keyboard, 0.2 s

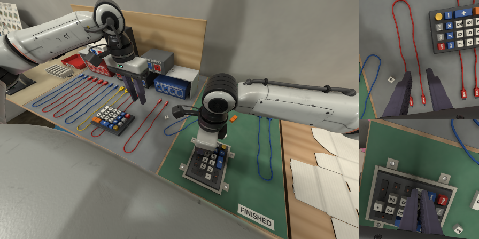R 79 412 183, 0 100 0, 29 0 96, 7. L -165 333 365, 0 100 0, -91 0 41, 30. Base. Head 25 52. Camera 459, 0 79 62, 100 0 0

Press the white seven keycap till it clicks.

R> d4 r12 w4 q2 z22
